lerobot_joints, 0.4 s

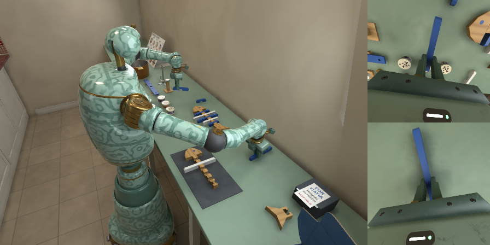R joints 76 42 -83 62 -124 73 -6, 620 -354 22, 26 4 -97, 12 -99 -1, 13. L joints 102 64 -102 102 -120 100 3, 465 361 140, 0 1 -100, -7 -100 -1, 13. Torso joints 356. Base. Camera -59 -975 829, 32 75 -57, 91 -41 -3
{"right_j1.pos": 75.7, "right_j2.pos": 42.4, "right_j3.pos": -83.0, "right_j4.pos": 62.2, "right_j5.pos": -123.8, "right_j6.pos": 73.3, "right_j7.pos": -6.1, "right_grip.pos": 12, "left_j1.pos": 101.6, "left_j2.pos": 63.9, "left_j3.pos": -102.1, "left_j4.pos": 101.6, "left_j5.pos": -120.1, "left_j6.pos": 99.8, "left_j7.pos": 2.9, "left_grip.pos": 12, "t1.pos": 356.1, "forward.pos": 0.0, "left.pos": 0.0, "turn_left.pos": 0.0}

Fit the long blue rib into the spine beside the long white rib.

{"right_j1.pos": 77.2, "right_j2.pos": 43.5, "right_j3.pos": -83.2, "right_j4.pos": 64.1, "right_j5.pos": -124.0, "right_j6.pos": 75.0, "right_j7.pos": -5.8, "right_grip.pos": 0, "left_j1.pos": 101.6, "left_j2.pos": 64.0, "left_j3.pos": -102.1, "left_j4.pos": 101.7, "left_j5.pos": -120.2, "left_j6.pos": 99.8, "left_j7.pos": 2.9, "left_grip.pos": 0, "t1.pos": 356.1, "forward.pos": 0.0, "left.pos": 0.1, "turn_left.pos": 0.0}
